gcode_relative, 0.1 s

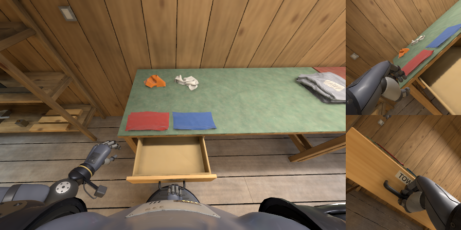R 201 9 691, 70 0 -72, 72 3 70, 0, tips 16 40 124, 22 53 126, 5 50 125, -13 56 121, -28 55 110. L 324 270 912, 41 -10 -91, -88 21 -42, 22, tips 15 -28 124, 21 -66 125, 4 -66 125, -13 -66 122, -28 -68 109. Base. Head 0 52. Camera 128 1 1453, 61 0 -79, 0 -100 0

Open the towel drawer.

T1 G91 G1 X1.1 Y0.1 Z0.0
T1 M100 (thumb) -1.1 -9.1 3.0
T1 M100 (index) 0.9 6.1 2.0
T1 M100 (middle) 0.0 3.0 1.0
T1 M100 (ring) -0.1 1.9 0.0
T1 M100 (little) -0.1 2.0 -0.1
